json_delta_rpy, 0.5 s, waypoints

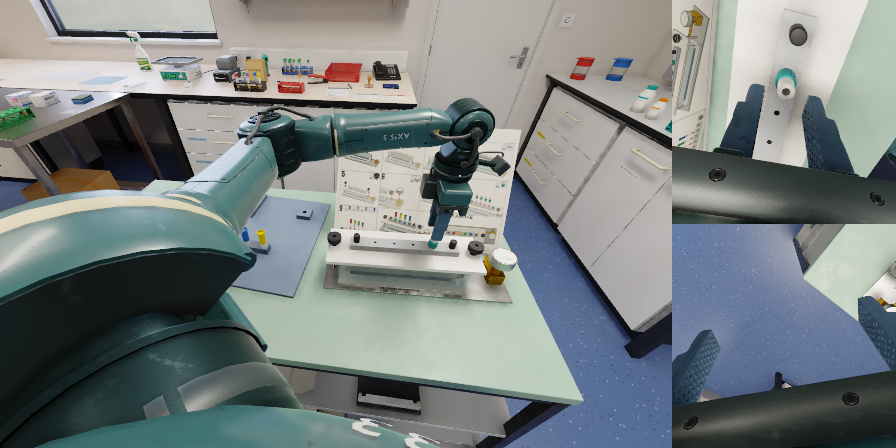R 397 -127 442, 0 0 -100, 0 100 0, 110. L 518 236 149, 0 0 -100, -75 -67 0, 32. Base. Head 47 40. Camera 87 62 512, 52 56 -64, 74 -68 0

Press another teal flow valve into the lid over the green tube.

{"right": {"position": {"x": -0.2, "y": 0.2, "z": 0.0}}, "left": {"position": {"x": -126.6, "y": 143.5, "z": -0.9}, "rotation": {"roll": 0.4, "pitch": 0.2, "yaw": -1.6}}, "base": {"forward": -0.1, "left": 0.0, "turn_left": 0.0}, "head": {"pan": -0.1, "tilt": 0.0}}
